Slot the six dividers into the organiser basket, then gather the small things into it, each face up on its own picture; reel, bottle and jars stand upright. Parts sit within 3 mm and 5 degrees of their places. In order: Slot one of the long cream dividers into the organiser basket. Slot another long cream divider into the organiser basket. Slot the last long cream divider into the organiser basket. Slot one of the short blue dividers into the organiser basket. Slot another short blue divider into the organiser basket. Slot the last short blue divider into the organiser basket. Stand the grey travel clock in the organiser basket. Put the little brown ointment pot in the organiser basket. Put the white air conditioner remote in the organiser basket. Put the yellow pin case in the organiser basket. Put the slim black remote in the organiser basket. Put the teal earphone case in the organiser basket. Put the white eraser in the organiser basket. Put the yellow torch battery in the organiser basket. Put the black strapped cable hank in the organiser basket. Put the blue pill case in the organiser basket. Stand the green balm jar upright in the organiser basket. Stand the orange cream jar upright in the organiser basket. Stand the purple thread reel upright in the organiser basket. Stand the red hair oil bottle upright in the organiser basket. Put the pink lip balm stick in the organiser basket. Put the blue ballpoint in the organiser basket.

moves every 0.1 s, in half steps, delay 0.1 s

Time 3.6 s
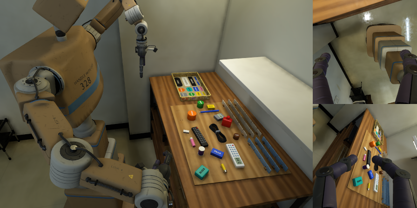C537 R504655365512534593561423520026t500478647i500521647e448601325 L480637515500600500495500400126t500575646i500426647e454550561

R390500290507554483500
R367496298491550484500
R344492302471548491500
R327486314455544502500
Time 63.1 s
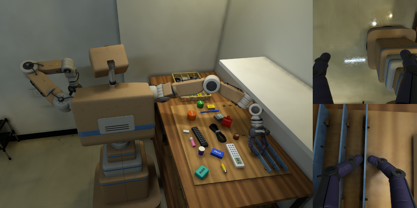C537 R637713425508582444401500486007t500489646i500512647e576645488 L361715539500600500598500518126t500575646i500426647e316639513

Rt500505500i500495500
Rt500504500i500495500
Rt500504498i500493497
Rt500513493i500480489
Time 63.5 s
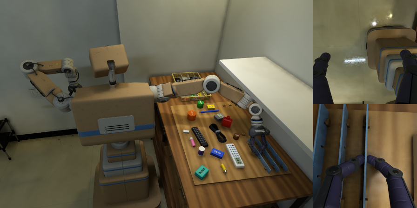C537 R637713425508582444401501486000t500492647i500509647e576644488 L361715539500600500598500518126t500575646i500426647e316639513

R498494498t500521487i500469479
R498478498500502500500t500523486i500467478
R498462500500504498500
R493458505501514494500
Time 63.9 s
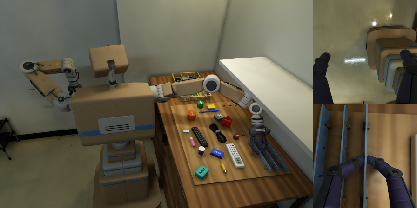C537 R637710425508582444401501487000t500494645i500507646e576644488 L362715539500600500598500518126t500575646i500426647e316639513

R488462508500528488500
R483472513499542482500
R481480517500550478500
R479484517498552475500
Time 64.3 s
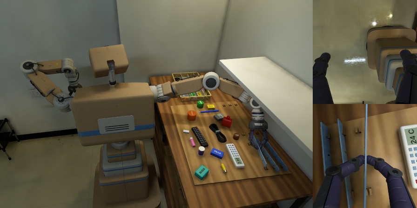C537 R635703428503582442401512511000t500494645i500507646e575641490 L361715539500600500598500518126t500575646i500426647e316639513

R479488517498552475500
R481488515497552473500
R486490512495552471500
R493488503491546468500
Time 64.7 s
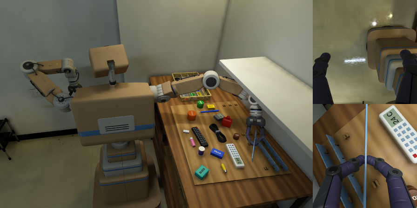C537 R631701432497581441418532548000t500494645i500507646e575641493 L361715539500600500598500518126t500575646i500426647e316639513

R504488490490538466500
R521486471486524463500
R540488458483510460500
R544494467482498464500
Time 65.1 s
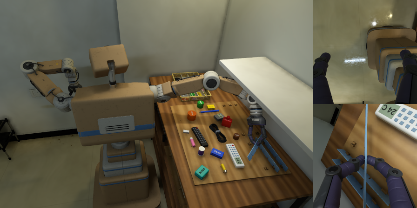C537 R633699429501577436441552562000t500494645i500507646e576642492 L361715539500600500598500518126t500575646i500426647e316639513

R543498487481490470500
R536502516479486478500
R531502544480484486500
R531486568483480507500
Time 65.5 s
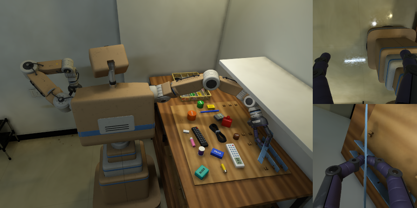C537 R643699428523563426453574548000t500494645i500507646e575640491 L361715539500600500598500518126t500575646i500426647e316639513

R530468584485476528500
R519466589487474540500
R507472587488474543500
R498480583489474541500
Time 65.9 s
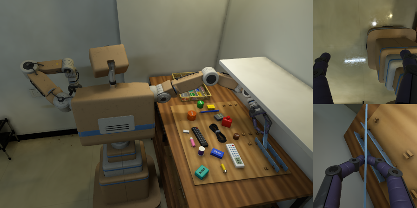C537 R648694445524559423434568532000t500494645i500507646e576642505 L362715539500600500598500518126t500575646i500426647e316639513

R495486588489472539500
R491494598489468539500
R488496603487466538500
R484498613485462538500
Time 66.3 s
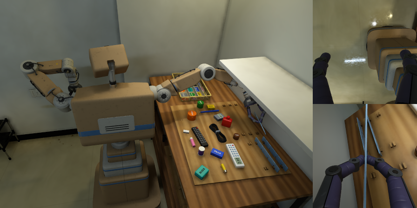C537 R647691468524558422411545506000t500494645i500507646e574642519 L361715539500600500598500518126t500575646i500426647e316639513

R482500617485460538500
R477502620487458540500
R475504618491456539500
R471504617495454538500e458476545
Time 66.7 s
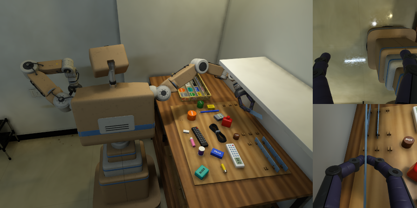C537 R643692494532556424405517473000t500494645i500507646e566640535 L361715539500600500598500518126t500575646i500426647e316639513

R466506616502454537500
R460510613510456536500
R451512607518458534500
R438514601527460531500
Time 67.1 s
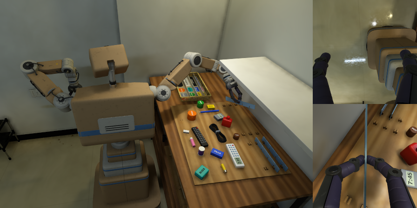C537 R635695519539567437419494442000t500494645i500507646e556633542 L361715539500600500598500518126t500575646i500426647e316639513

R427512593532462528500e482432442
R420506586528462523500e499444425
R414502585524460516500e507460426
R406498583516460511500e511478437
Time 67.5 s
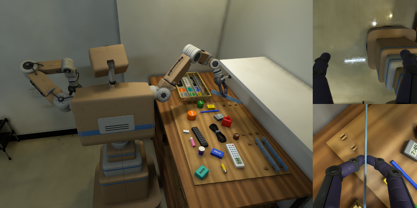C537 R618698541540585465441494419000t500494645i500507646e552619531 L361715539500600500598500518126t500575646i500426647e316639513

R405494581513458506500e506488456
R403492577508458503500e496490479
R404490573504460501500e490492500
R402492574502460498500e479488515
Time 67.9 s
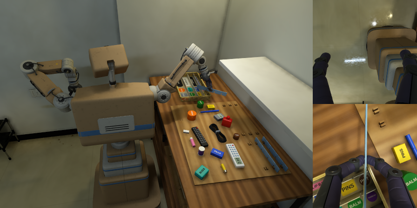C537 R597697559545588485471499404000t500494645i500507646e553615521 L361715539500600500598500518126t500575646i500426647e316639513

R404496573502460498500e477492526
R409500567501462496500e480500533
R423506556501468496500e479502537
R442514543501474496500e486508536
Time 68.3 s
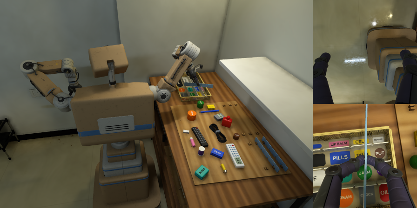C537 R577697575551586500500500400000t500494645i500507646e548613525 L361715539500600500598500518126t500575646i500426647e316639513

R456518531501482496500e498514534
R477520516500490498500
R493518505
R498510498
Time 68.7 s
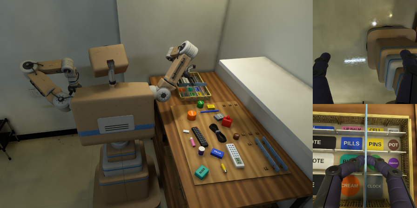C537 R569701581553585506512500401000t500494645i500507646e546615532 L361715539500600500598500518126t500575646i500426647e316639513

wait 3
R500498498
hold
hold
R500498498
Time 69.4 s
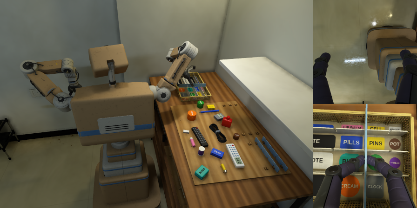C537 R569702581552585506512500401000t500494645i500507646e547616532 L361715539500600500598500518126t500575646i500426647e316639513

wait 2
R500496498
hold
R502498498496502501500
R502500500492502501500
R500502500
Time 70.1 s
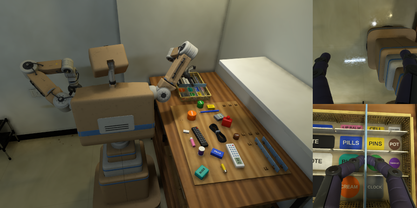C537 R569702581552585505511499401000t500494645i500507646e546616533 L361715539500600500598500518126t500575646i500426647e316639513

R500502498
R501504496
R501506496
R502506498
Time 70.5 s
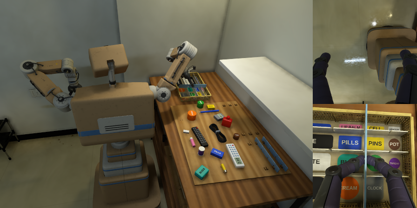C537 R570704581552585503511496401000t500494645i500507646e546617534 L361715539500600500598500518126t500575646i500426647e316639513

R504504499
R502504498500500498500
R500508498501500496500
R498510498501500494500
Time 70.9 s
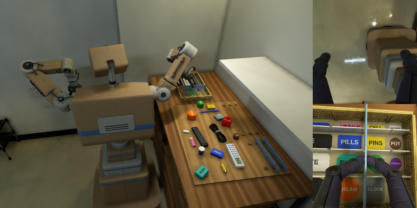C537 R570706581553585503511496401000t500494645i500507646e546617535 L361715539500600500598500518126t500575646i500426647e316639513

R498508498501500494500
R496508497501500496500
R498508498
R498508498
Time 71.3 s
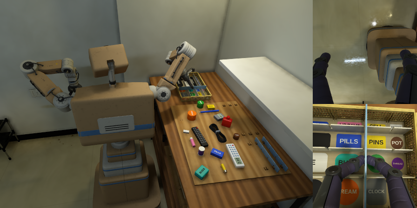C537 R570708581556583503511496401000t500494645i500507646e545618538 L361715539500600500598500518126t500575646i500426647e316639513

R498508498
R498508498
R498508498
R498508498
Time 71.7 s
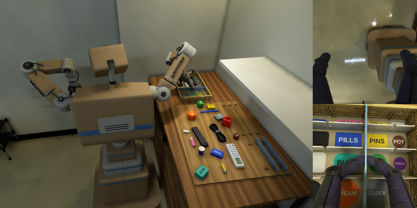C537 R570711581556583503511496401000t500494645i500507646e545619539 L361715539500600500598500518126t500575646i500426647e316639513

R498508498
R500508498
R500508498
R500506498
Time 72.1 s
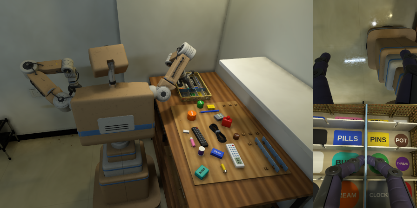C537 R570713581556583503511496401000t500494645i500507646e545621540 L361715539500600500598500518126t500575646i500426647e316639513

R498506498
hold
hold
hold
Rt500518491i500473484
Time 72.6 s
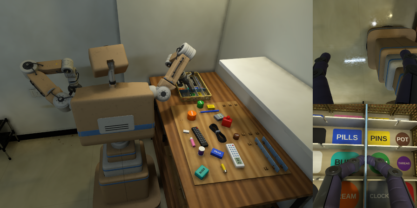C537 R570714581556583503511497401000t500494645i500507646e545621541 L361715539500600500598500518126t500575646i500426647e316639513

Rt500507497i500489495
R500500498t500499500i500501500
Rt500497500i500503500
Rt500497500i500503500
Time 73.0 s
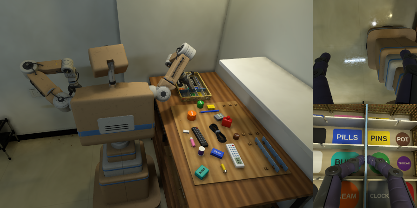C537 R570714581556583503511497401000t500493646i500509646e545621541 L361715539500600500598500518126t500575646i500426647e316639513

hold
hold
Rt500498500
R500494498t500498500
R500482498t500498500i500501500
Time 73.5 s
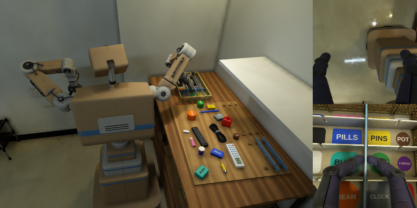C537 R570715581556583503511497401005t500490646i500511646e546622541 L361715539500600500598500518126t500575646i500426647e316639513

R498470498
R498464498
R500466498t500499500
R500476498
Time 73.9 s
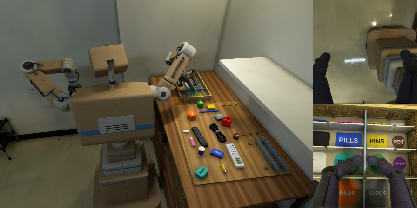C537 R570709581556583503511497401007t500488646i500512646e545619539 L361715539500600500598500518126t500575646i500426647e316639513

hold
hold
hold
R503486494500502500500t500491500i500509500
R506476489500504502500
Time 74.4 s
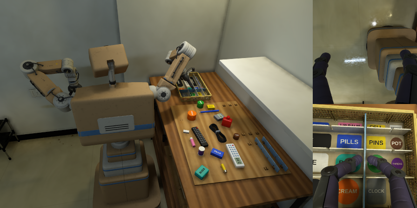C537 R570707581556583503511497401008t500487646i500512646e545618537 L361715539500600500598500518126t500575646i500426647e316639513

R519476475497512506500
R535480459494518509500
R551482442492526513500
R564484424489534514500e524502470
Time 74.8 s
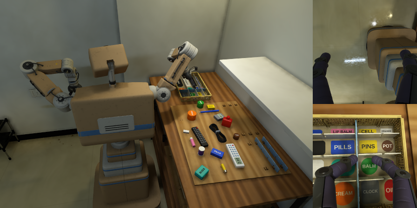C537 R574703576553585497503495400025t500479646i500520646e547617533 L361715539500600500598500518126t500575646i500426647e316639513

R572488415487538514500e514500478
R572490413486540512500e505502495
R574492413482540509500e500506512
R574494413481538507500e503516527
